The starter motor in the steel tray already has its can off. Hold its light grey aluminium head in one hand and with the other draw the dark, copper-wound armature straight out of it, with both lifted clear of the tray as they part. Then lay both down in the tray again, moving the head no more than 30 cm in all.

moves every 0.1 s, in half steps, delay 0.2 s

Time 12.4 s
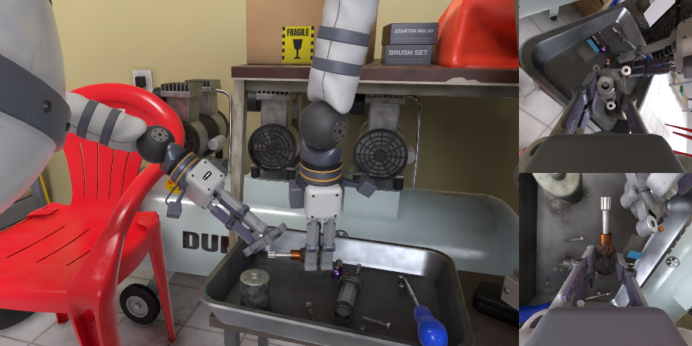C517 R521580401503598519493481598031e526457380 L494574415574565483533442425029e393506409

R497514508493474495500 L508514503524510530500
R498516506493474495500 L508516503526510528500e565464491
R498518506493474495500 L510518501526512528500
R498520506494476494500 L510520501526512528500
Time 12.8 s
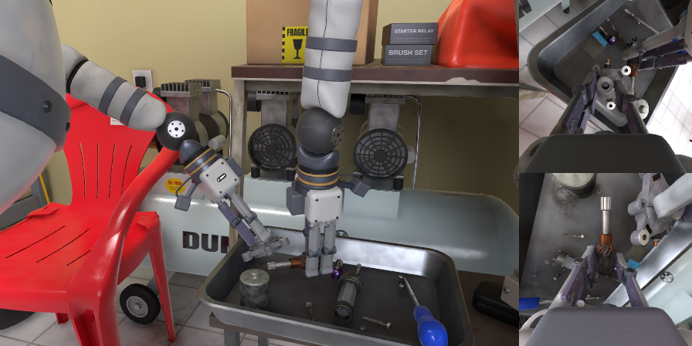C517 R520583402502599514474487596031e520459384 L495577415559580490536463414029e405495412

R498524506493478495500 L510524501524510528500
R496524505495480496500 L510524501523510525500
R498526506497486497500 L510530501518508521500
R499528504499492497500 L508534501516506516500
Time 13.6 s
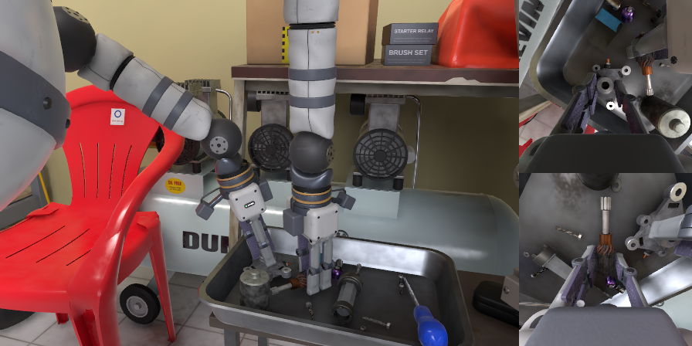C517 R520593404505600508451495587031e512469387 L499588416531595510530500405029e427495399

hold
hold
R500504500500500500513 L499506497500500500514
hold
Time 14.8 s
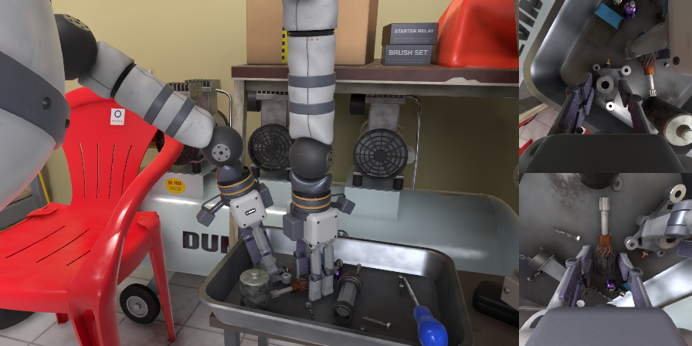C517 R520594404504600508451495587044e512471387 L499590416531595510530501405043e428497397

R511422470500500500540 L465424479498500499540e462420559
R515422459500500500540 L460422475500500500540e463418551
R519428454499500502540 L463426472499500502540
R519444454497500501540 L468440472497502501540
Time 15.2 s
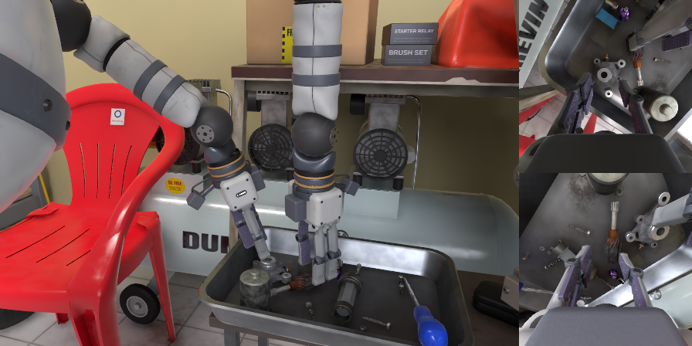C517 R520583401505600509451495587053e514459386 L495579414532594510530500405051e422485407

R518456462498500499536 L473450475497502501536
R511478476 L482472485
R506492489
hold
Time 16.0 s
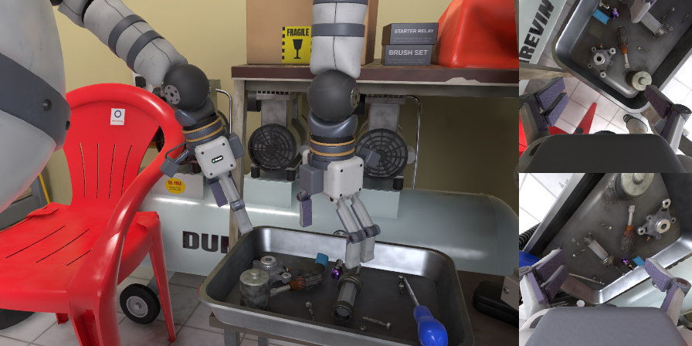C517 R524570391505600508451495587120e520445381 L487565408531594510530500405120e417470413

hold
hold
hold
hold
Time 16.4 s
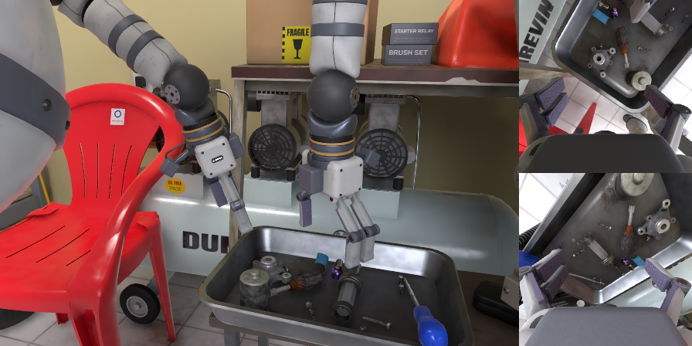C517 R524570391505600508451495587120e520445381 L487565408531595510530500404120e417470413

hold
hold
hold
hold
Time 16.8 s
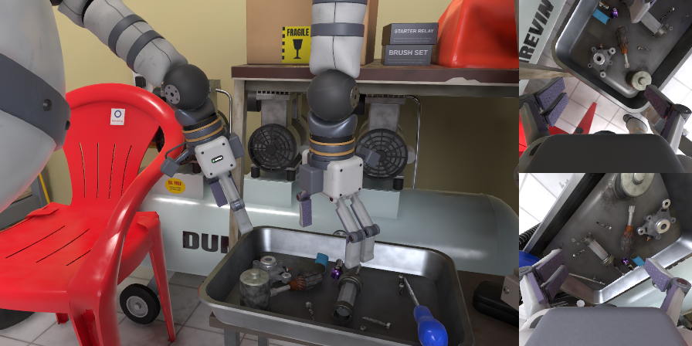C517 R524570391505600508451495587120e520445381 L487565408531595510530500404120e417470413

done
